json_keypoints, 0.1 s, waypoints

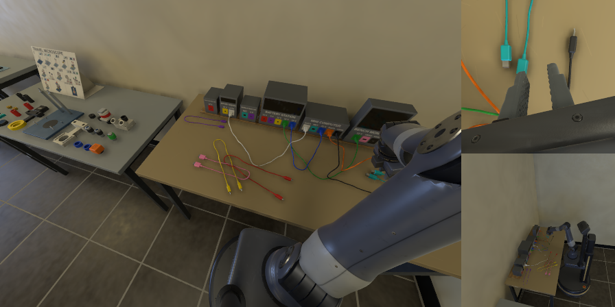R 470 -283 94, 11 -48 -87, -97 -22 0, 25. Base. Camera 12 176 593, 58 19 -79, 31 -95 0
{"arm": {"points": [457.0, -225.0, 198.1, 492.0, -278.0, 93.9, 448.2, -288.0, 93.9]}, "base": [0.0, 0.0, 0.000]}

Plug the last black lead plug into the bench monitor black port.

{"arm": {"points": [435.5, -260.8, 169.6, 450.1, -323.0, 65.5, 405.5, -317.6, 65.8]}, "base": [0.0, 0.2, 0.000]}
